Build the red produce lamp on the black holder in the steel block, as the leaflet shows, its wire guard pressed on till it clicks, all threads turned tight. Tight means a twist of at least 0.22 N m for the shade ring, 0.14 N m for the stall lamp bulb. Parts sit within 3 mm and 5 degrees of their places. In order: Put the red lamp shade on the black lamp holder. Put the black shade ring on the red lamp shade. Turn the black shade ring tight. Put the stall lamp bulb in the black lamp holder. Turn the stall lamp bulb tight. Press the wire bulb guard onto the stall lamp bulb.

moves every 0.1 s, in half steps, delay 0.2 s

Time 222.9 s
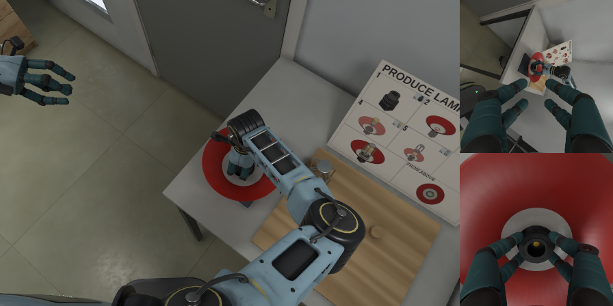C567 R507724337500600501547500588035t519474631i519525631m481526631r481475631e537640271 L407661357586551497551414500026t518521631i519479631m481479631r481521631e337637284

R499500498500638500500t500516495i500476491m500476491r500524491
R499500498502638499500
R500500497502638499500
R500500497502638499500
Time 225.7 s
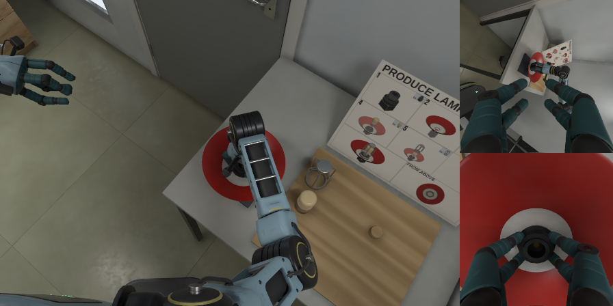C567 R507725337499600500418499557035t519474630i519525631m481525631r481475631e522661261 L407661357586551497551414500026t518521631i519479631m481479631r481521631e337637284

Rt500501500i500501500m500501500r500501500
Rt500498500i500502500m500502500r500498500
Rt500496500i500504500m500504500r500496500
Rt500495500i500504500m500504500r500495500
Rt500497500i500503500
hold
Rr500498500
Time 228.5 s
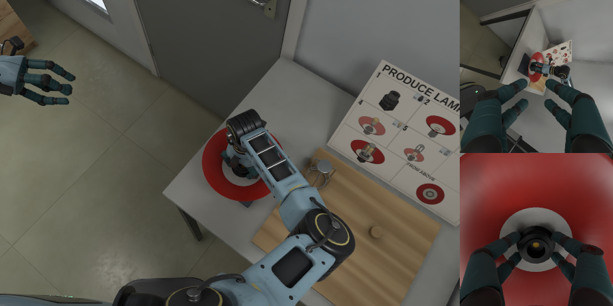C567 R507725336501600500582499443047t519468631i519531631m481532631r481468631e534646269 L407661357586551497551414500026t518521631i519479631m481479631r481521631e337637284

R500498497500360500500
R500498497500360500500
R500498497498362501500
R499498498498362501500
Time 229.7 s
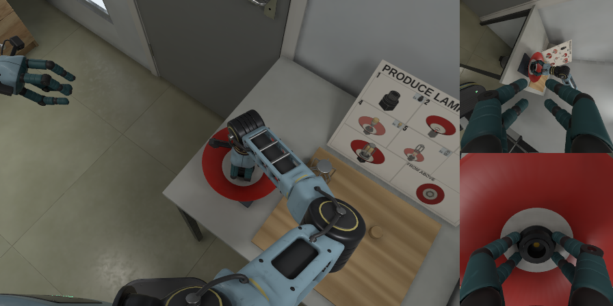C567 R507725336500600501518500598047t519468631i519531631m481532631r481468631e537640272 L407661357586551497551414500026t518521631i519479631m481479631r481521631e337637284

hold
Ri500495500r500505500
Rt500499500i500495500m500495500r500505500
Ri500499500m500501500r500505500
Rt499500500i500499500m500499500r500501500
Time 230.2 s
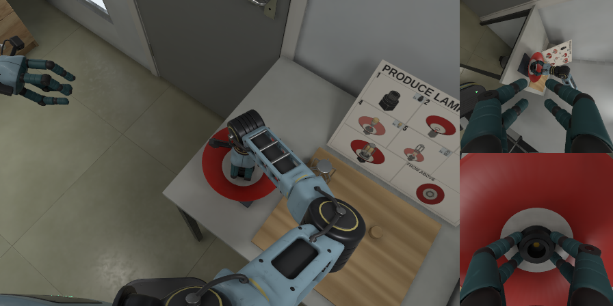C567 R507725336500600501518500598040t519471631i519528631m481528631r481473631e537640272 L407661357586551497551414500026t518521631i519479631m481479631r481521631e337637284

Rt500507499i500489498m500490498r500510498
Rt500513497i500480494m500480494r500519494
R499498498500506500500t500517496i500473491m500475492r500526491
R499498498500544500500i500474491
R499498498500586500500m500476492
R499498498500618500500e491518492
R499500498502632499500
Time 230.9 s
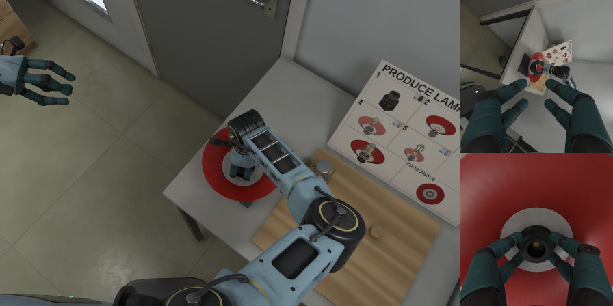C567 R507725336500600500530500595038t519473631i519528631m481526631r481473631e537640272 L407661357586551497551414500026t518521631i519479631m481479631r481521631e337637284

R499500498502638499500
R499500498502640499500
R499500498502640499500
R499500498500638500500
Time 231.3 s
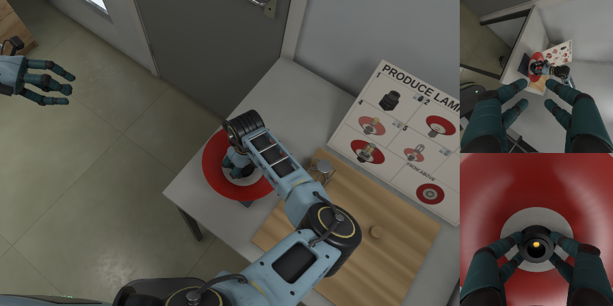C567 R507725336500600500586500550038t519473631i519528631m481526631r481474631e536643270 L407661357586551497551414500026t518521631i519479631m481479631r481521631e337637285

R499500498500638500500
R502500499500638500500
R502500499502640499500
R502500499500640497500
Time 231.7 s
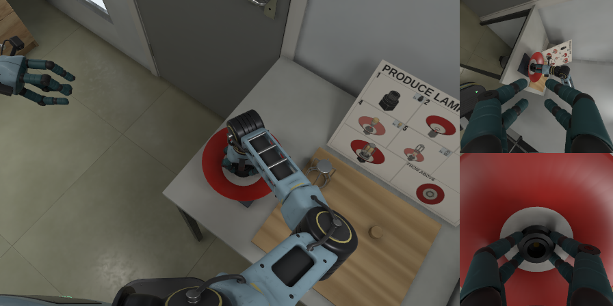C567 R507725336500600500599500484038t519473631i519528631m481526631r481474631e535645269 L407661357586551497551414500026t518521631i519479631m481479631r481521631e337637285

R500500497500640497500
R500500497500638500500
R500500497500638500500e482524491
R500500497500638500500
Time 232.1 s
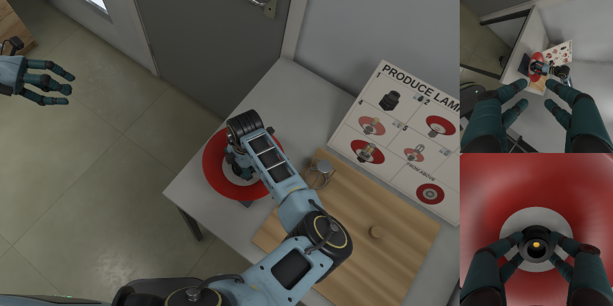C567 R507725336501600500549500413038t519473631i519528631m481526631r481474631e534647268 L407661357586551497551414500026t518521631i519479631m481479631r481521631e337637285

R500500497499640498500
R500500497499640498500
R500500497499640498500
R500500497500638500500
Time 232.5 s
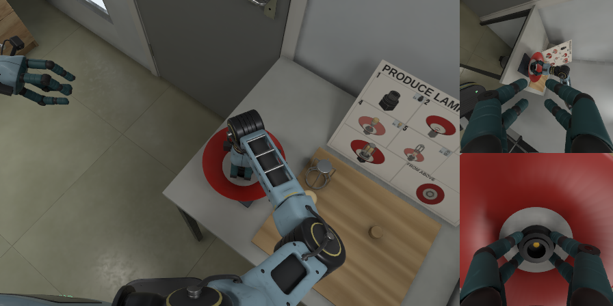C567 R507725337500600500473500404038t519473631i519528631m481526631r481474631e531651266 L407661357586551497551414500026t518521631i519479631m481479631r481521631e337637284

R500500494500638500500
R500500494500638500500e474526491
R499500496500640500500
R499500496500640500500
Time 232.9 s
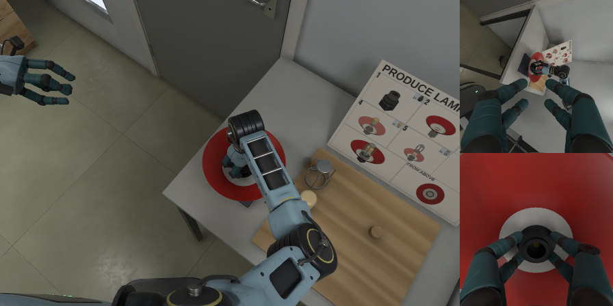C567 R507725337500600500413500451038t519473631i519528631m481526631r481474631e529654265 L407661357586551497551414500026t518521631i519479631m481479631r481521631e337637284

R499500496500638500500
R499500496500632500500
R499500496500594500500
R499500496500554500500
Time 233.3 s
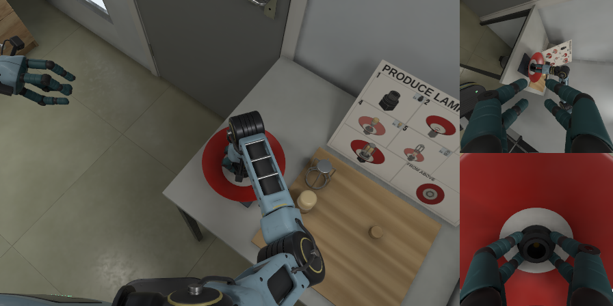C567 R507726337500600500404500527038t519473631i519528631m481526631r481474631e525658262 L407661357586551497551414500026t518521631i519479631m481479631r481521631e337637284

hold
hold
hold
hold
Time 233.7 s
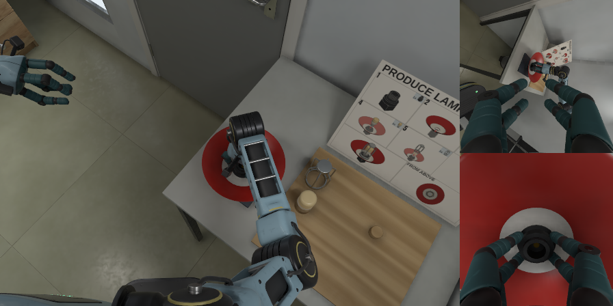C567 R507726337500600500418500557038t519473631i519528631m481526631r481474631e522660261 L407661357586551497551414500026t518521631i519479631m481479631r481521631e337637284

R500498497500500500500
hold
hold
hold
R500498497500500500500
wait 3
Rt499515495m500477492r500524491
Rt499510497i500482494m500484495r500517494
Rt499501499i500495498m500497499r500503498
Rt499495501i500503500m500505501r500495500
Rt499494501i500504500m500506500r500494500
Ri500505500m500506500r500493500
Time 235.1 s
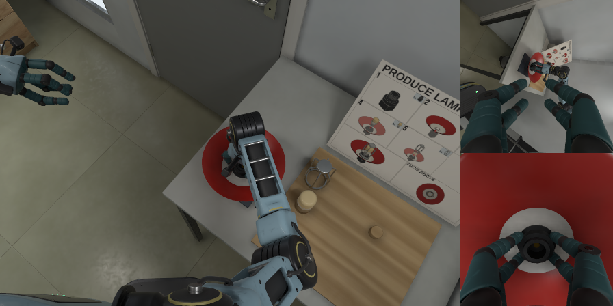C567 R507726337500600500419500558039t519473630i519528631m481526631r481474631e522660261 L407661357586551497551414500026t518521631i519479631m481479631r481521631e337637284

Rt500498500i500503500r500496500
Ri500501500m500501500r500499500
R499500498500488500500
R499500498500448500500
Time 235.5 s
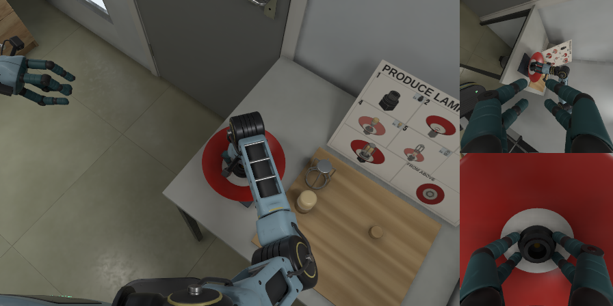C567 R507725336500600500419500558048t518467631i519532631m481533631r481468631e522660261 L407661357586551497551414500026t518521631i519479631m481479631r481521631e337637284

R497500497500404500500
R497498497498374501500
R500498497498362501500
R502498499498358501500
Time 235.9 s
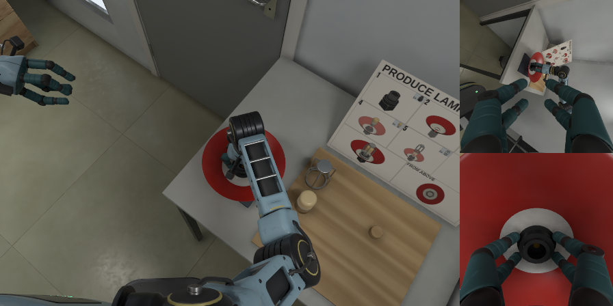C567 R507726337500600500411500545049t518467631i519532631m481533631r481468631e524659262 L407661357586551497551414500026t518521631i519479631m481479631r481521631e337637284

R500500497500358500500
R499498498501358502500
R500498497500358500500
R500498497500356500500
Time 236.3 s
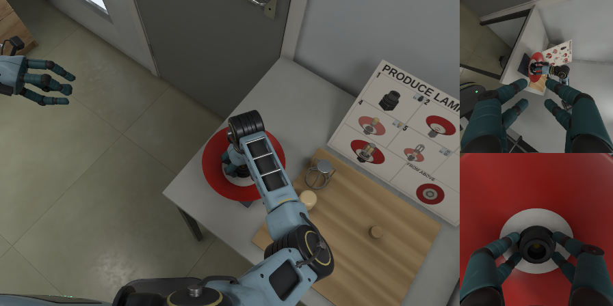C567 R507726336500600499408500460049t518467631i519532631m481532631r481468631e528655264 L407661357586551497551414500026t518521631i519479631m481479631r481521631e337637284

R500498497500356500500e510484512
R500498497498356501500
R499498498498358501500
R500498497498358501500
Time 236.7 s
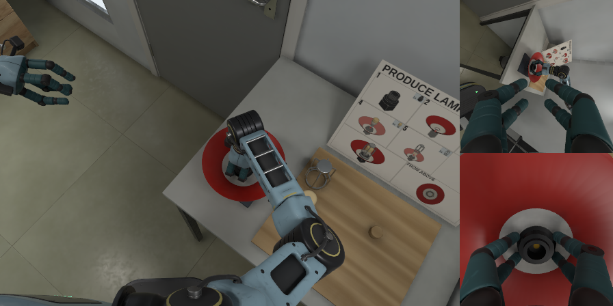C567 R507726336501600500466500406049t518467631i519532631m481532631r481468631e531651266 L407661357586551497551414500026t518521631i519479631m481479631r481521631e337637284

R500498497500358500500
R500498497500356500500
R499498498501356502500t500501500
R500498497501356502500
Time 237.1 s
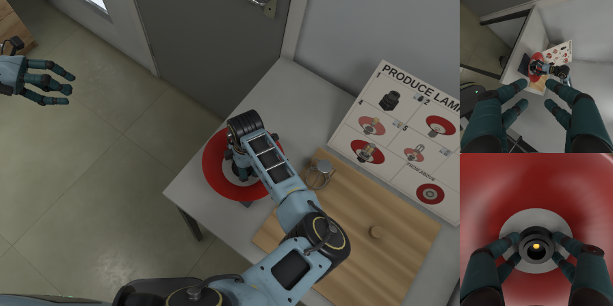C567 R507726336501600499535499406049t518467631i519532631m481532631r481468631e533648268 L407661357586551497551414500026t518521631i519479631m481479631r481521631e337637284

R500498497498358501500
R500498497500358500500
R500500497500368500500
R499498498500406500500
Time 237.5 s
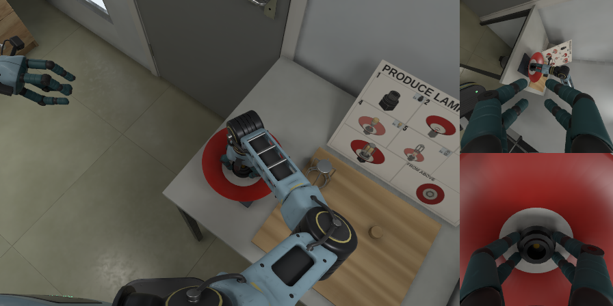C567 R507726336501600500596500471048t518468631i519532631m481532631r481468631e535645269 L407661357586551497551414500026t518521631i519479631m481479631r481521631e337637284

hold
hold
hold
R500500497500498500500
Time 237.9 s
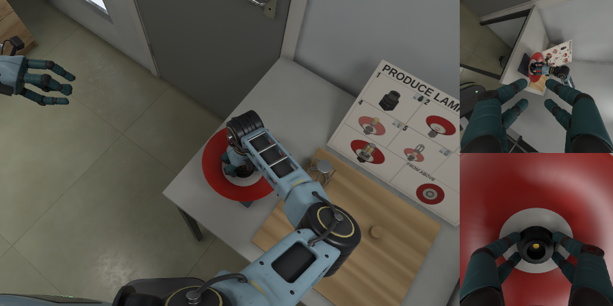C567 R507726336501600501595499530048t518468631i519532631m481532631r481468631e536643270 L407661357586551497551414500026t518521631i519479631m481479631r481521631e337637284

hold
hold
Rt500501500i500499500m500499500r500501500
Rt500505500i500495500m500495500r500505500
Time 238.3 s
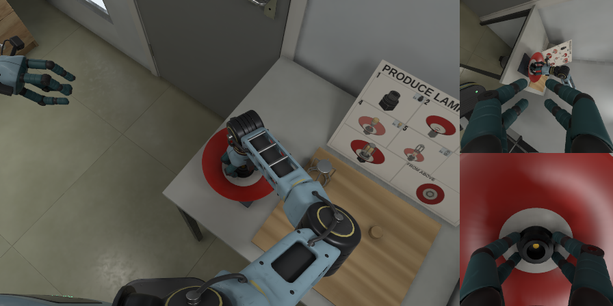C567 R507726336501600500595499532048t518468631i519532631m481532631r481468631e536643271 L407661357586551497551414500026t518521631i519479631m481479631r481521631e337637284

hold
Rt500505500i500495500m500495500r500505500
Rt500505500i500495500m500495500r500504500
Rt500506500i500499500m500499500r500499500
Rt500505499i500493499m500493499r500507499
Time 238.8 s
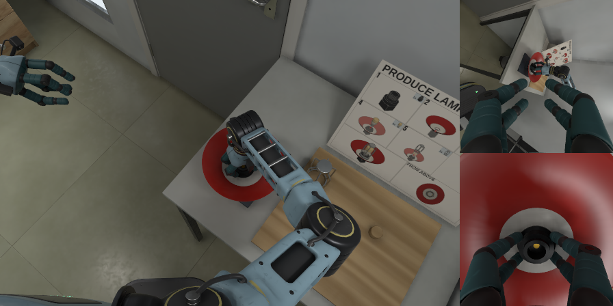C567 R507726336500600501595499532039t518472632i519528631m481528631r481472631e536643271 L407661357586551497551414500026t518521631i519479631m481479631r481521631e337637284

Rt500511497i500484496m500483496r500517496
Rt500516494i500475491m500475491r500525491
R500500497500526500500t500516494i500475491m500475491
R500500497500568500500i500476492r500523492
R500500497500604500500i500477492
R500500497500622500500e488520492
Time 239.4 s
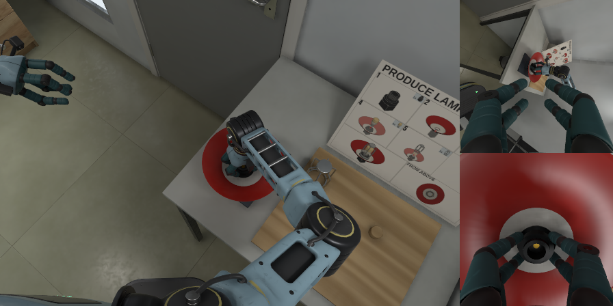C567 R507726336501600500595499532036t519473631i519526631m481527631r481474631e536643270 L407661357586551497551414500026t518521631i519479631m481479631r481521631e337637284

R500500497500628500500
R500500497502630499500
R500500497502632499500
R500500497502632499500
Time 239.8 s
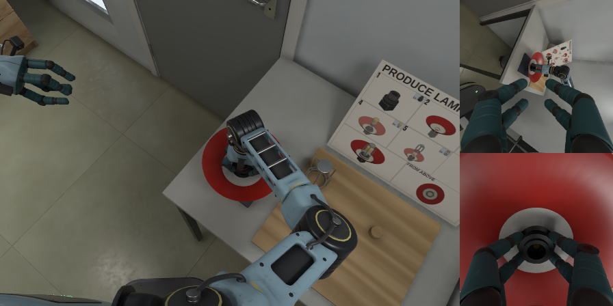C567 R507726336500600500595500468036t519473630i519526631m481527631r481474631e535645269 L407661357586551497551414500026t518521631i519479631m481479631r481521631e337637284

R500498497502632499500
R500500497502632499500
R500500497502632499500
R500498497500632500500
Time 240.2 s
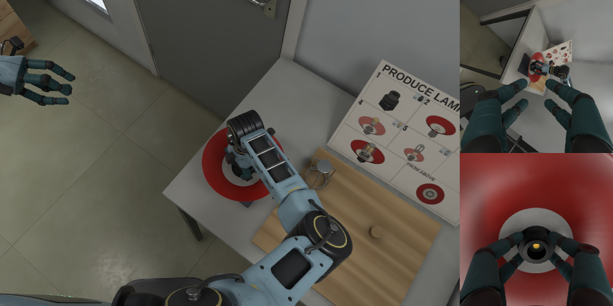C567 R507726336500600500556499417036t519473630i519526631m481527631r481474631e533648268 L407661357586551497551414500026t518521631i519479631m481479631r481521631e337637284

R500498497500632500500
R500498497500632500500e478526493
R500498497500632497500
R500498497499632498500
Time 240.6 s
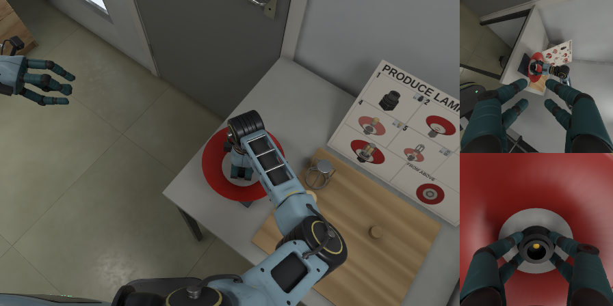C567 R507726336500600499484499401036t519473630i519526631m481527631r481474631e532650266 L407661357586551497551414500026t518521631i519479631m481479631r481521631e337637284

R500498497499614498500
R500498497500584500500
R500498497502556499500
R500498497500542500500
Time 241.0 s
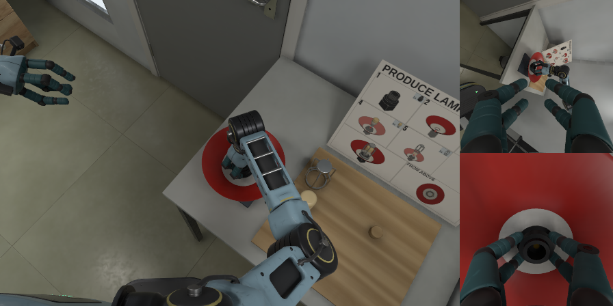C567 R507726336499600499417499445036t519473630i519526631m481527631r481474631e529654264 L407661357586551497551414500026t518521631i519479631m481479631r481521631e337637284

R500498497499536498500
R500498497499534498500
R500498497499534498500
R500498497500534500500
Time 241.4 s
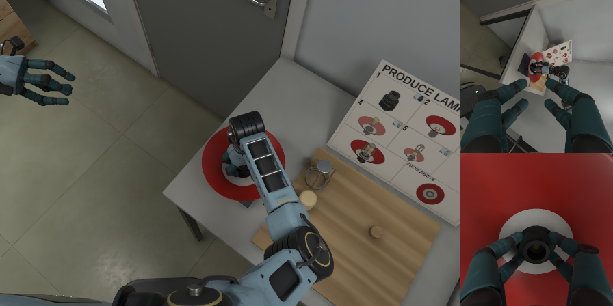C567 R507726337499600500404499471036t519473630i519526631m481527631r481474631e527656264 L407661357586551497551414500026t518521631i519479631m481479631r481521631e337637284

R500498497500534500500
R500498497500534500500
R500498497500534500500
R500498497499536498500
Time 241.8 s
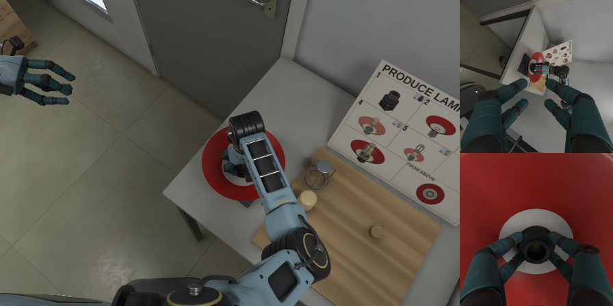C567 R507726337499600500400499490036t519473630i519526631m481527631r481474631e527656263 L407661357586551497551414500026t518521631i519479631m481479631r481521631e337637284

R500498497499536498500
R500498497499536498500
R500498497500530500500
R500498497500524500500
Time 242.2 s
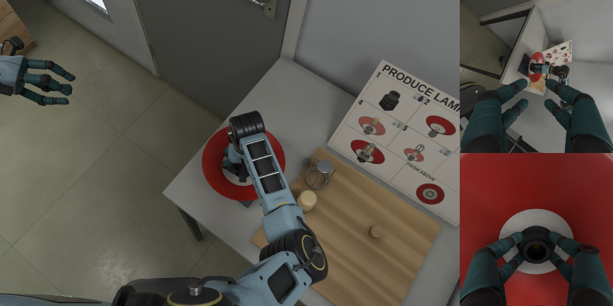C567 R507726337499600500400499510036t519473630i519526631m481527631r481474631e526657263 L407661357586551497551414500026t518521631i519479631m481479631r481521631e337637284

R500498497500494500500
hold
hold
hold
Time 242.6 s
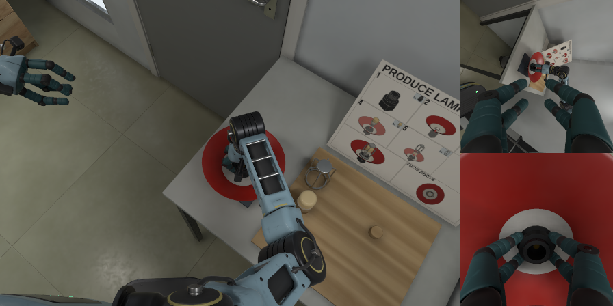C567 R507726337499600500402499521036t519473630i519526631m481527631r481474631e525658262 L407661357586551497551414500026t518521631i519479631m481479631r481521631e337637284

hold
Rt500511497i500484495m500484495r500516495
Rt500503499i500496499m500496499r500504499
Rt500498500i500502500m500502500r500498500
Rt500496500i500504500m500504500r500496500
Rt500493500i500507500m500507500r500493500
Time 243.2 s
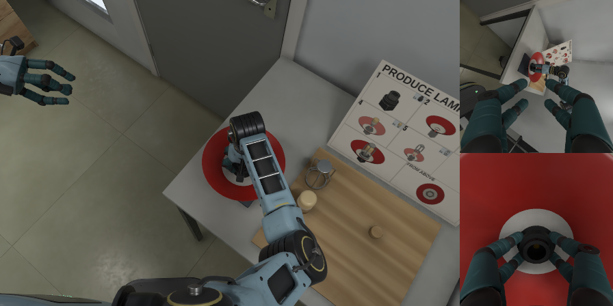C567 R507726337499600500401499516037t519473630i519527631m481527631r481474631e525658263 L407661357586551497551414500026t518521631i519479631m481479631r481521631e337637284

Rt500493500i500507500m500507500r500493500
Rt500497500i500505500m500505500r500495500
Ri500502500m500502500
R499492498
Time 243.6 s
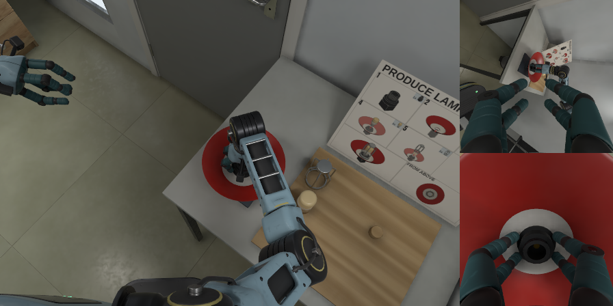C567 R507726336499600500401499516051t519466630i519533631m481533631r481467631e525658263 L407661357586551497551414500026t518521631i519479631m481479631r481521631e337637284

R500468497
R508446494500490500500
R523440483500460500500t500500501
R540448473500430500500
R552456466500408500500
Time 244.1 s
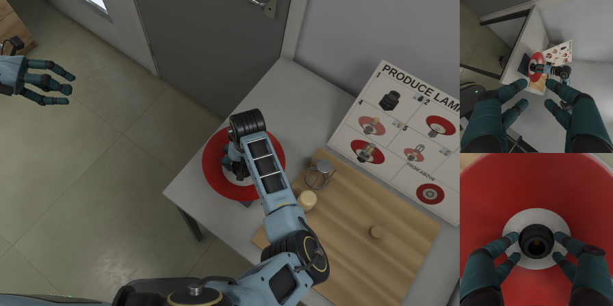C567 R507723337499600500401499516052t519466630i519534631m481534631r481466631e527657262 L407661357586551497551414500026t518521631i519479631m481479631r481521631e337637284

R558462464500398500500
R560468462500396500500
R561472464499394498500
R563478460499394498500
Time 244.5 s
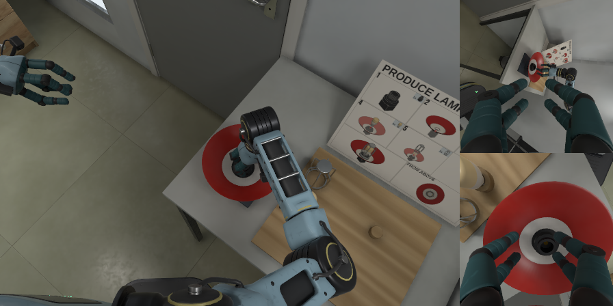C567 R515714332499600500404499471052t519466631i519534631m481534631r481466631e536650258 L407661357586551497551414500026t518521631i519479631m481479631r481521631e337637284

R564484461500394500500
R564492458500396500500
R567496459500396500500
R566502457500396500500
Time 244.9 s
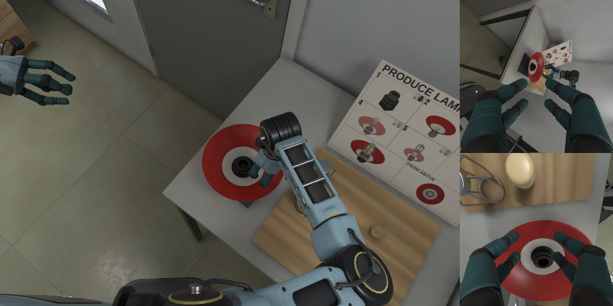C567 R525711326500600500438500422052t519466631i519534631m481534631r481466631e546641253 L407661357586551497551414500026t518521631i519479631m481479631r481521631e337637285

R567504459500394500500
R567508459500394500500
R566510460500398500500
R560510462500404500500
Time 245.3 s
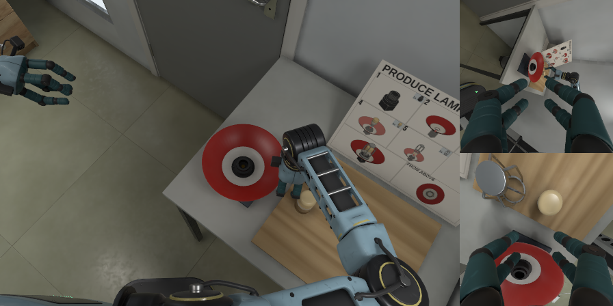C567 R535711320500600500485500401052t519466631i519534631m481534631r481466631e552631248 L407661357586551497551414500026t518521631i519479631m481479631r481521631e337637285

R552510466500414500500
R542508472500432500500
R530506480500450500500
R517502486500470500500
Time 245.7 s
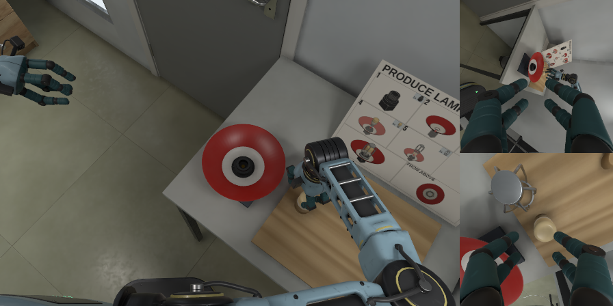C567 R546713314500600500546500411052t519466631i519534631m481534631r481466631e555623245 L407661357586551497551414500026t518521631i519479631m481479631r481521631e337637285

R506500492
hold
hold
hold
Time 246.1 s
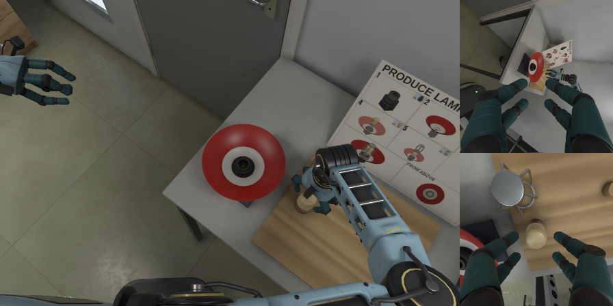C567 R551714311499600500565501424052t519466631i519534631m481534631r481466631e556620245 L407661357586551497551414500026t518521631i519479631m481479631r481521631e337637285

hold
hold
R497498497
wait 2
R494524500500500497500
R491546502
R491562502
R496558501e479562503
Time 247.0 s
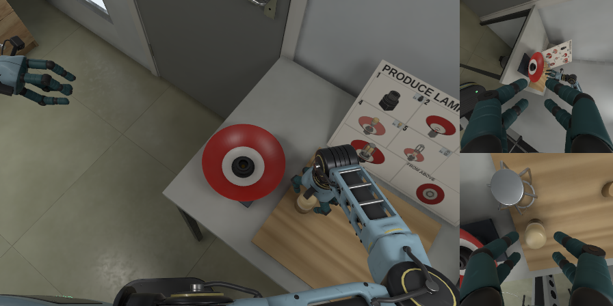C567 R550715311500600500565500424052t519466631i519534631m481534631r481466631e556621245 L407661357586551497551414500026t518521631i519479631m481479631r481521631e337637285

R496540498
R497520497
hold
hold
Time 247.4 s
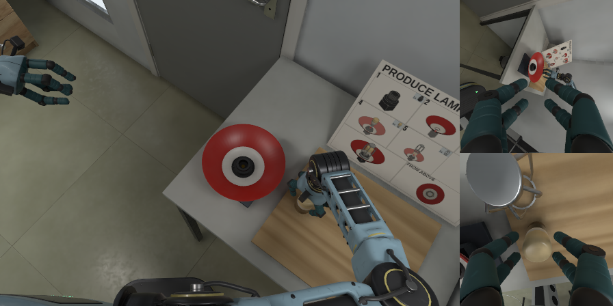C567 R550724312500600500565500424052t519466631i519534631m481534631r481466631e553631245 L407661357586551497551414500026t518521631i519479631m481479631r481521631e337637285

hold
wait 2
Rt499505500i500495500m500495500r500505501
hold
Rt500505500i500495500m500495500r500505500
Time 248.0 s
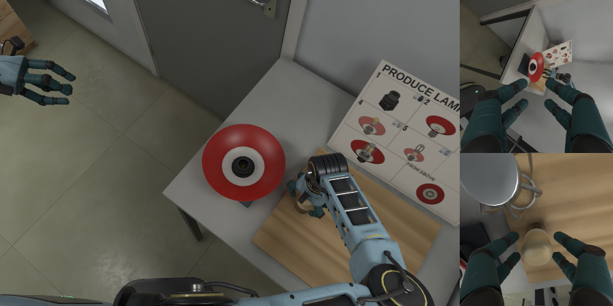C567 R550725312501600500565500424051t519466631i519534631m481534631r481466631e552631245 L407661357586551497551414500026t518521631i519479631m481479631r481521631e337637285

Rt500506500i500495500m500495500r500505500
Rt500505500i500495500m500495500r500505500
Rt500506500i500495500m500495500r500505500
Rt500506500i500495500m500495500r500505500
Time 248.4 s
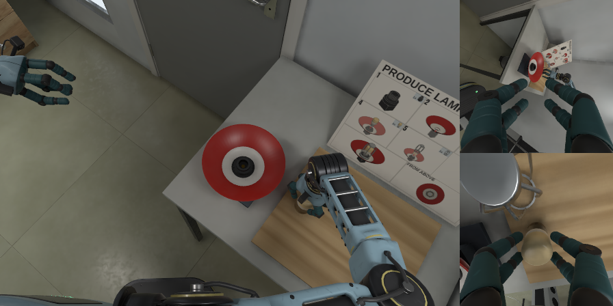C567 R550725312501600500565500424040t519472631i519529631m481529631r481471631e552631245 L407661357586551497551414500026t518521631i519479631m481479631r481521631e337637285

Rt500506500i500495500m500495500r500505500
Rt500503500i500495500m500495500r500505500
Rt500500499i500500499m500501500r500505500
Rt500503499i500498499m500498499r500501499
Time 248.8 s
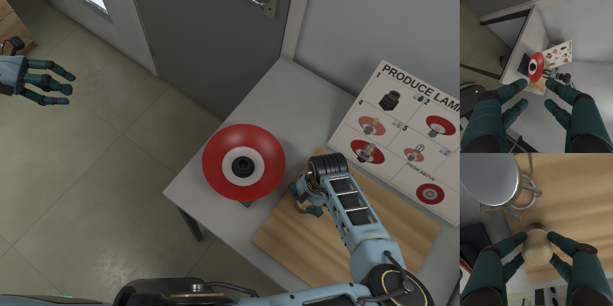C567 R550725312501600500565500424029t518479632i519524631m481524631r481477631e552631245 L407661357586551497551414500026t518521631i519479631m481479631r481521631e337637285

Rt500507498i500492498m500492498r500507498
Rt500511497i500485496m500485496r500512496
Rt500509497i500486496m500486496
R499494498
